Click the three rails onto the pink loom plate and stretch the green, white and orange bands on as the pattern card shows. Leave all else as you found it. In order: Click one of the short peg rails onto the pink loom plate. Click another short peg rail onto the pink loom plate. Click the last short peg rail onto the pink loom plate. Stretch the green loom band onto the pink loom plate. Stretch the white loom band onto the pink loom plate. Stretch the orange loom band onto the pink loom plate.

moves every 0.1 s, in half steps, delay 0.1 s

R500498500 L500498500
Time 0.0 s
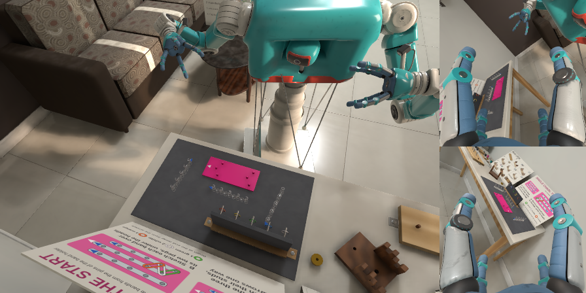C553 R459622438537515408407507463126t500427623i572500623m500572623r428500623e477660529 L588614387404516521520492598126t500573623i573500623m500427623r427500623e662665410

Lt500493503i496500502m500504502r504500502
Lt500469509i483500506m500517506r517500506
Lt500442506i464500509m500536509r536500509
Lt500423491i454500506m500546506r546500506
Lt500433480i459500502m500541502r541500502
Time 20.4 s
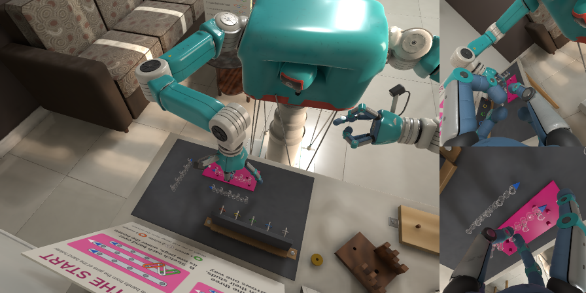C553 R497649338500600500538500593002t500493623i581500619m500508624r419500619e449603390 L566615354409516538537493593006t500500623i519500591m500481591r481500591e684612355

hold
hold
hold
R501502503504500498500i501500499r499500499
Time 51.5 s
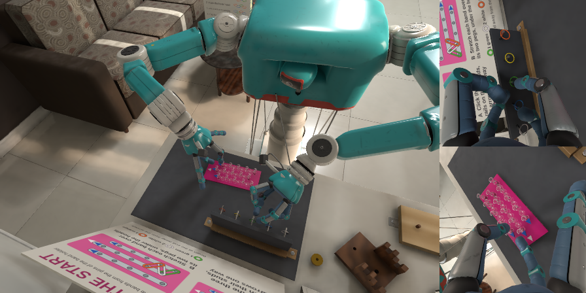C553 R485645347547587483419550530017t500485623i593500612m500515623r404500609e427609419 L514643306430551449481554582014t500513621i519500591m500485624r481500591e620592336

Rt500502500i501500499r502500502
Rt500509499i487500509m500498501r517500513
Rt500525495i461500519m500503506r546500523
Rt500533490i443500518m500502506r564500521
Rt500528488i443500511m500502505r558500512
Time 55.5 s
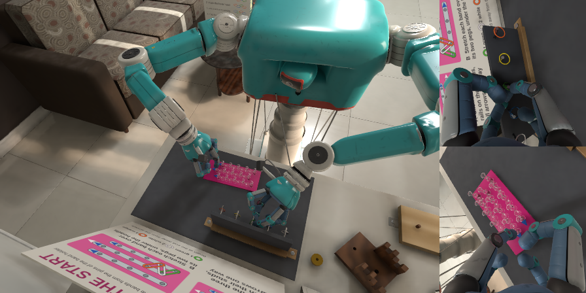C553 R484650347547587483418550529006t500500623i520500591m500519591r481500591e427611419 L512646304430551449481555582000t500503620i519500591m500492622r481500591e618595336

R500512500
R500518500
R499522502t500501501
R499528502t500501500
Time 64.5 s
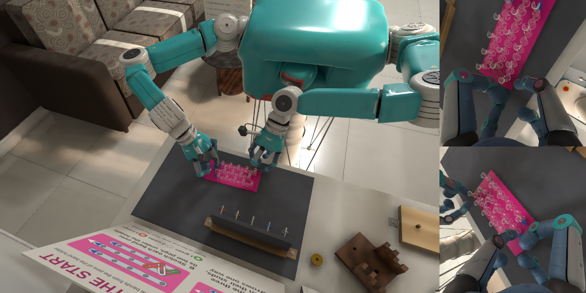C553 R484650347548586482419552528006t500500623i520500591m500519591r481500591e426612419 L520654349469589467424497565012t500512621i519500591m500486623r481500591e602588342

hold
hold
Lt500501500
Rt500499500
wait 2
L501486498511504501500
Rt500500501 L502476497521508503500
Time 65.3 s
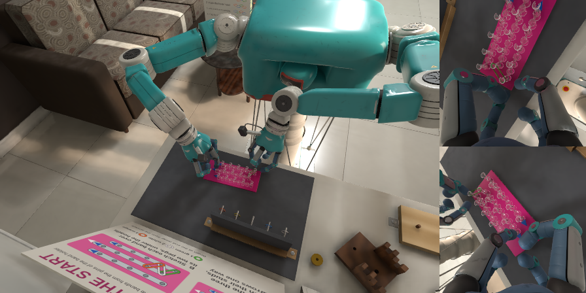C553 R484651347548586482419552528006t500500623i520500591m500519591r481500591e426612419 L520654349469589467424497565014t500513621i519500591m500485623r481500591e602588342

L498476487528508504500
L487482479530510503500
L477490471528510504500
L474496469523508504500
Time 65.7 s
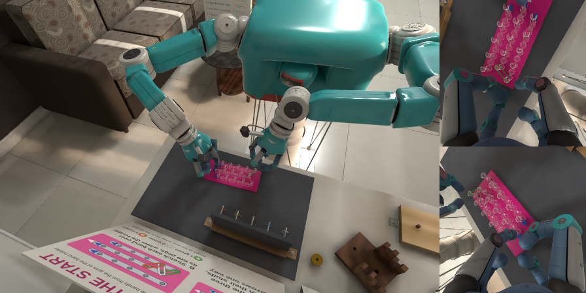C553 R484651347548586482419552528006t500500623i520500591m500519591r481500591e426612419 L519650347465592486428483567014t500513621i519500591m500485623r481500591e607590340

L471500470521506503500
L473502471520506502500
L479508484512504502500
L487514495
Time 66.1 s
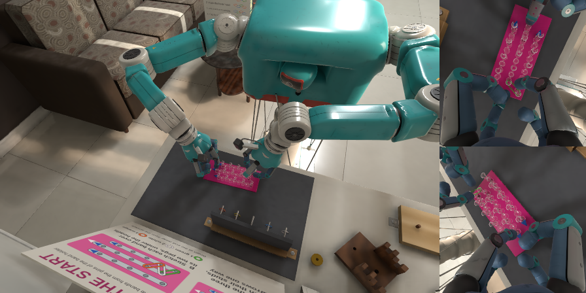C553 R484651347548586482419552528006t500500623i520500591m500519591r481500591e426612419 L513649342462593503432470567014t500513621i519500591m500485623r481500591e605596339

L493510500
L496504500
Rt500500502 L498502499501500498500
L498504499
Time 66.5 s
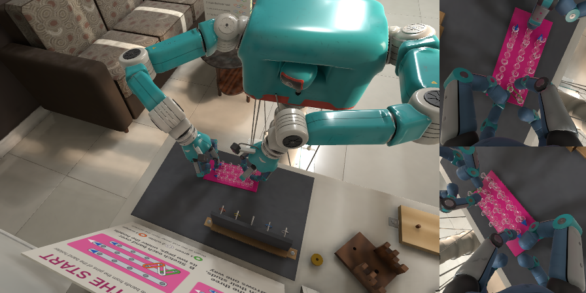C553 R484651347548586482419552528006t500500623i520500591m500519591r481500591e426612419 L511651341461592505433468567014t500513621i519500591m500485623r481500591e604598340

L497506498
Rt500499501 L497510498
Rt500501500 L498512499
L498512499
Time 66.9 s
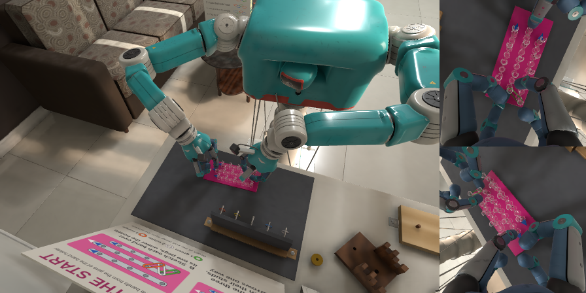C553 R484650347548586482419552528005t500501624i520500591m500519591r481500591e426612420 L511652342462592505433469567014t500513621i519500591m500485623r481500591e604598340

hold
Rt500501499 L498506499
hold
Rt500500499 Lm500499501
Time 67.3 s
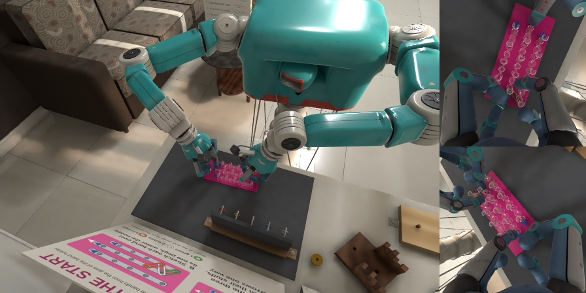C553 R484650347548586481419552528005t500501624i520500591m500519591r481500591e426612419 L511653342462592505433469567013t500513621i519500591m500486623r481500591e604599340

Rt500498501 L497502498
Rt500498501 L500498496502500501500m500498501
L504492493m500497502
L502482492m500498501
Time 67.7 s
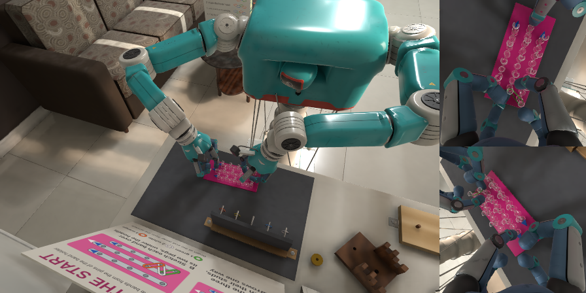C553 R484650347548586482419552528006t500500623i520500591m500519591r481500591e426612419 L512653341462592505433468567014t500513621i519500591m500485623r481500591e604599340

L500470496499500502500m500501500
L504460493495504504500m500501499
L512454486487510506500
L530450467472518512500
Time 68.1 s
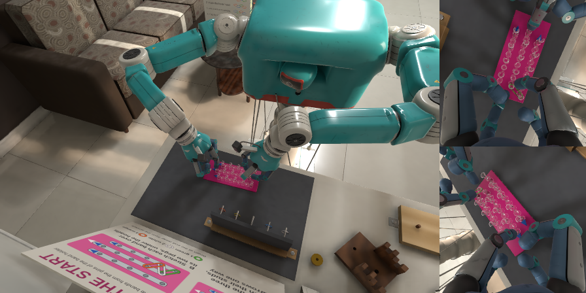C553 R484650347548586482419552528006t500500623i520500591m500519591r481500591e426612419 L513647341460592504434468568015t500513621i519500591m500484624r481500591e606596339

L552456449457528519500
L568470433442534520500
L573482424431538520500
L570492418424538516500
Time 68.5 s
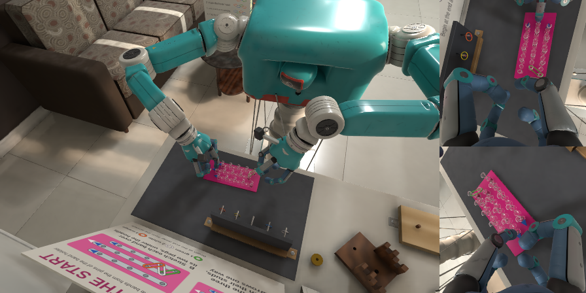C553 R484650347548586482419552528006t500500623i520500591m500519591r481500591e426612419 L523638331448584486452485586014t500513621i519500591m500485623r481500591e622591336

L566502416422534511500
L555514416427528507500
L540522417436520503500e555536504
L515526430453512501500e521534500
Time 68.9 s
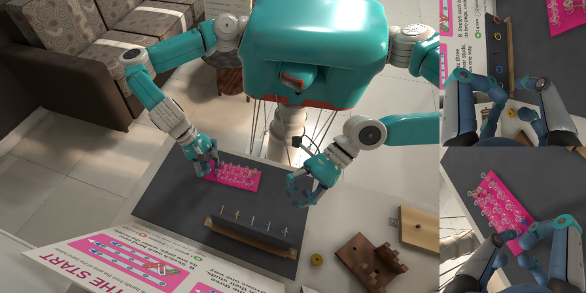C553 R484650347548586482419552528006t500500623i520500591m500519591r481500591e426612419 L536638313433562459475533591014t500513621i519500591m500485623r481500591e643594336

L492526449470506499500
L479522468487502499500
L480516479
L488508489
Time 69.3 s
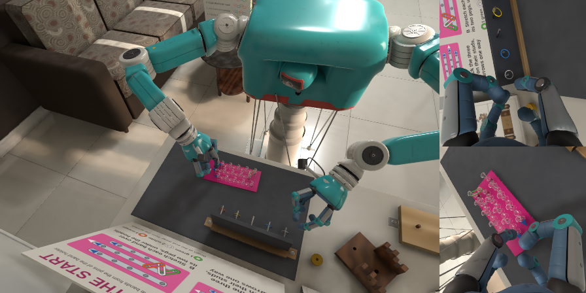C553 R484650347548586482419552528006t500500623i520500591m500519591r481500591e426612420 L537643301430551450480554582014t500513621i519500591m500485623r481500591e644601336

hold
L498500496
hold
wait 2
Rt500500501 L491504492
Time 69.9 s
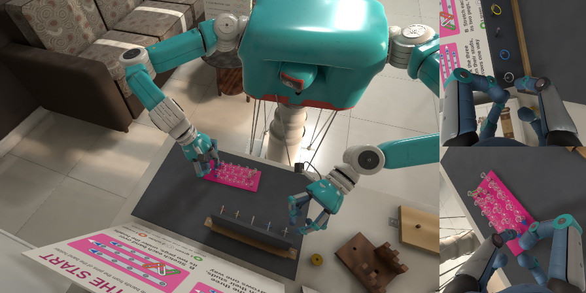C553 R484650347548586482419552528006t500500623i520500591m500519591r481500591e426612419 L535644300430551449480554582014t500513621i519500591m500485623r481500591e642602335

L483508486
L481510485500502500500
L485508487
L486508488
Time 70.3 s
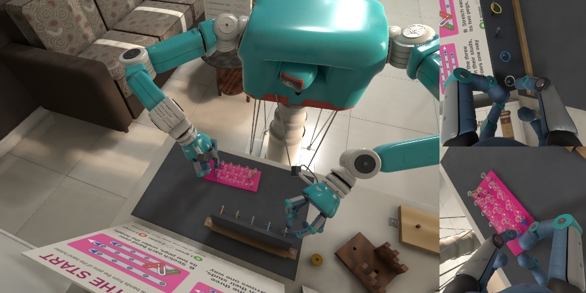C553 R484650347548586482419552528006t500500623i520500591m500519591r481500591e426612419 L533645298430551450480554582014t500513621i519500591m500485623r481500591e640603335

L487508490
hold
hold
Lm500498501
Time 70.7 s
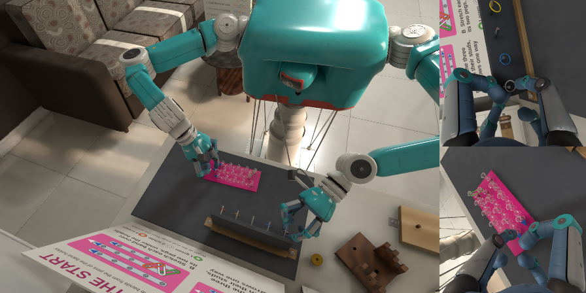C553 R484650347548586481419552528006t500500623i520500591m500519591r481500591e426612419 L531646297430550450481554582013t500513621i519500591m500486622r481500591e638604335

L498502496m500497502
Lt500491500m500498502
Lt500487497m500512497
Lt500489497m500512497
Lt500494498m500513496
Rt500499501 Lm500511495
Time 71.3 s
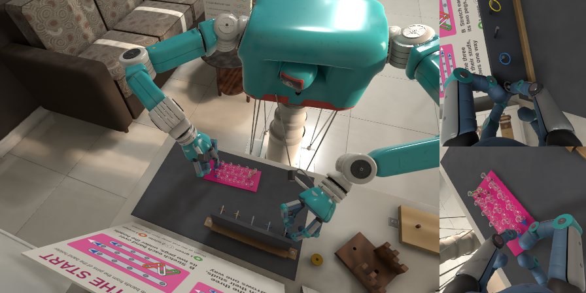C553 R484650347548586482419552528006t500500623i520500591m500519591r481500591e426612419 L531646297430550450480554582000t500503620i519500591m500492622r481500591e637604335

Lm500508496
Lm500507496
hold
Lm500506496
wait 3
L502498508
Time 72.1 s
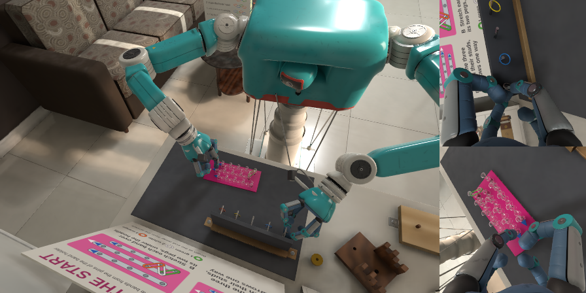C553 R484650347548586482419552528006t500500623i520500591m500519591r481500591e426612419 L530646297430550450481554582000t500503620i519500591m500492622r481500591e637604335

L508494518
L509494524510496503500
L507494525519490506500
L501492531534482513500
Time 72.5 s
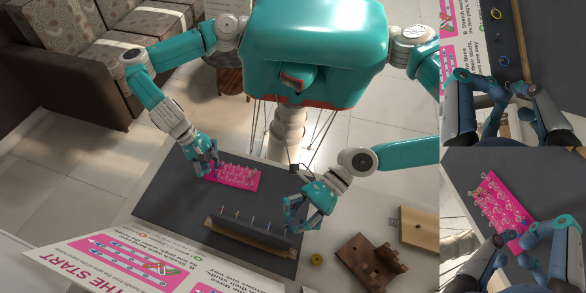C553 R484650347548586482419552528006t500500623i520500591m500519591r481500591e426612419 L532645301430552451478550584000t500503620i519500591m500492622r481500591e640604335

L496490535548472521500
L491490536562464524500
L484488537572458527500e485512498
L479488536578450528500e478514499
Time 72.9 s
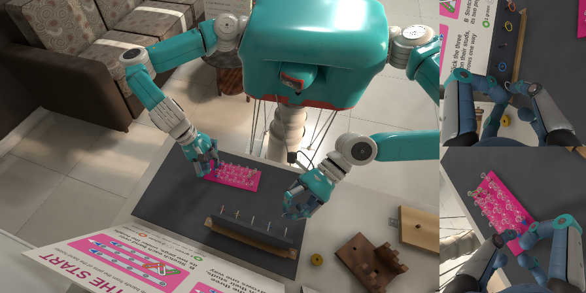C553 R484650347548586482419552528006t500500623i520500591m500519591r481500591e426612419 L531643309432559457453511588000t500503620i519500591m500492622r481500591e640606335

L479492532577446526500
L479492532577444523500
L479494529576444520500
L477494528575440518500
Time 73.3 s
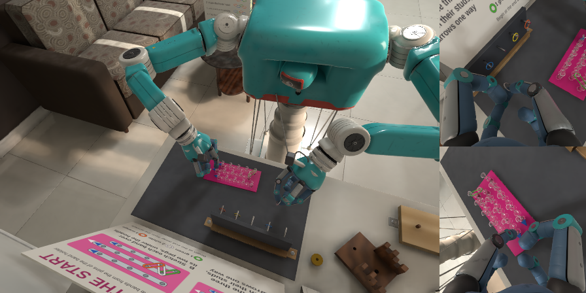C553 R484650347548586482419552528006t500500623i520500591m500519591r481500591e426612420 L527641317436569467427457553000t500503620i519500591m500492622r481500591e634610335

Rt500499500 L476494526574438515500
L476496526572436511500
L475498527570434510500
L474498529569430507500e456504505
